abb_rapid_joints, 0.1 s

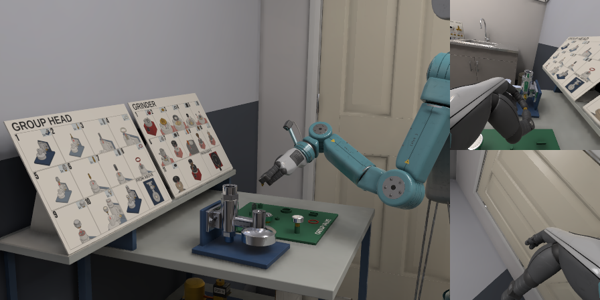R joints -45 14 57 144 59 -8 66, 311 -464 362, 94 33 -1, 32 -89 32, 96, tips 15 -12 123, 21 106 124, 4 106 125. L joints 14 17 -7 111 -41 -101 130, 473 439 140, 67 37 -64, 48 -88 0, 0, tips 18 -36 106, 19 -54 108, 7 -44 65. Torso joints 340. Base. Camera -304 1555 485, 62 -76 -19, -78 -63 1
T_ROB_R: MoveAbsJ [-45.1,14.4,56.6,143.6,59.0,-7.9,66.2], vmax, fine, tool0;
T_ROB_R: g_MoveTo 96.0;
T_ROB_R: Set_thumb [15.0,-12.0,123.1];
T_ROB_R: Set_index [21.2,105.6,124.3];
T_ROB_R: Set_middle [4.0,106.3,125.3];
T_ROB_L: MoveAbsJ [14.4,17.1,-7.4,110.5,-40.7,-100.9,129.6], vmax, fine, tool0;
T_ROB_L: g_MoveTo 0.0;
T_ROB_L: Set_thumb [17.5,-35.8,105.8];
T_ROB_L: Set_index [19.3,-53.7,107.6];
T_ROB_L: Set_middle [6.6,-43.6,64.8];
Set_torso [340.2];
Set_base [0.0,0.0,0.0];

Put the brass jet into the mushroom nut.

T_ROB_R: MoveAbsJ [-45.1,14.4,56.5,143.5,58.9,-7.8,66.2], vmax, fine, tool0;
T_ROB_L: MoveAbsJ [13.7,22.5,-0.8,112.7,-33.9,-99.1,125.5], vmax, fine, tool0;
T_ROB_L: Set_thumb [18.3,-39.3,104.2];
T_ROB_L: Set_index [19.8,-50.4,105.9];
T_ROB_L: Set_middle [6.6,-43.6,64.7];
Set_base [0.0,0.2,0.0];
